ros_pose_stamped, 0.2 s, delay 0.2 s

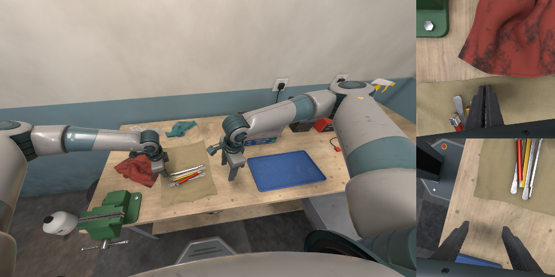R 424 -140 1022, -1 0 -100, 99 16 -1, 70. L 502 162 918, -1 0 -100, 99 17 -1, 3. Base. Head -8 48. Camera 134 -11 1578, 66 -9 -75, -14 -99 0
right_pose: {position: {x: 0.4242, y: -0.1396, z: 1.0216}, orientation: {x: -0.647, y: -0.763, z: 0.004, w: 0.002}}
right_gripper: {position: 0.0700}
left_pose: {position: {x: 0.5017, y: 0.1622, z: 0.9182}, orientation: {x: -0.643, y: -0.766, z: 0.002, w: 0.004}}
left_gripper: {position: 0.0035}
base: {forward: 0.0000, left: 0.0000, turn_left: 0.000}
head: {pan: -0.140, tilt: 0.839}

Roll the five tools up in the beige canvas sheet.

right_pose: {position: {x: 0.4241, y: -0.1394, z: 1.0217}, orientation: {x: -0.647, y: -0.763, z: 0.004, w: 0.002}}
left_pose: {position: {x: 0.5021, y: 0.1563, z: 0.9183}, orientation: {x: -0.644, y: -0.765, z: 0.002, w: 0.003}}
left_gripper: {position: 0.0068}
base: {forward: -0.0001, left: 0.0000, turn_left: 0.000}
